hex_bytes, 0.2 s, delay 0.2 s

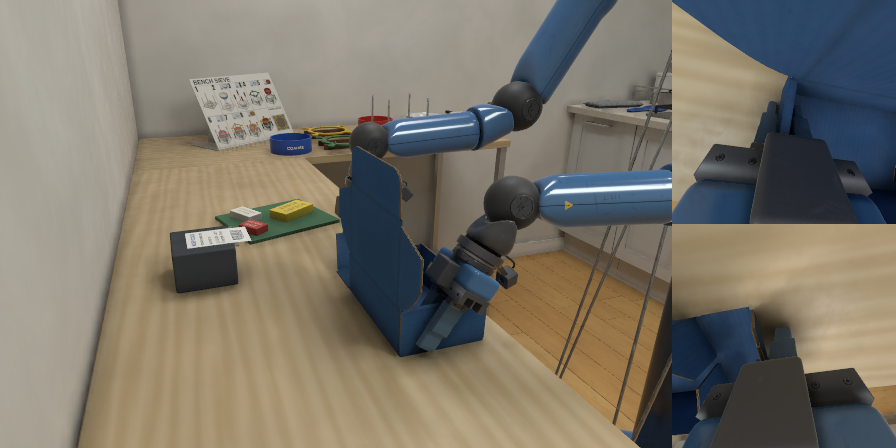R 31 415 932, -13 99 -4, -32 0 95, 0. L 121 407 622, -53 83 -17, -31 0 95, 22. Base. Camera 432, 0 35 94, 100 1 0

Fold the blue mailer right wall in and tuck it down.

8107FF81B800800800FF9800800800800800800C39800800800
